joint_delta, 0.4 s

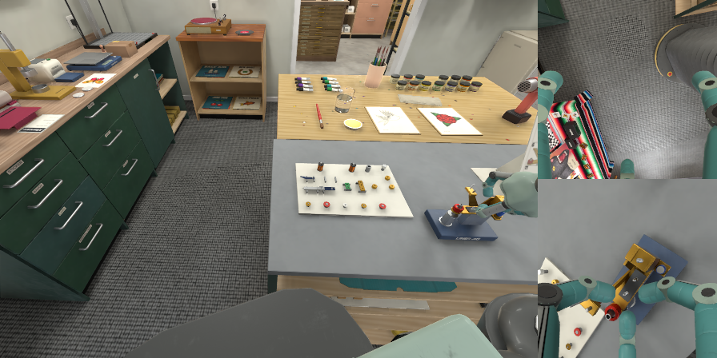R joints 71 117 -86 115 91 -59 -139, 271 -657 120, 40 -25 -88, -84 27 -46, 27, tips 0 -22 133, 18 11 132, -18 11 132. L joints 3 135 5 100 -79 109 -115, 336 443 398, 0 0 -100, 0 -100 0, 142, tips 0 82 147, 71 -41 147, -71 -41 147. Torso joints 409. Base. Head -18 45. Camera 100 -26 566, 67 -22 -71, -31 -95 0

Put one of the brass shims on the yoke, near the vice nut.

R483504552509537459519491t500505500i496497500m504498500 B500500500 E501500
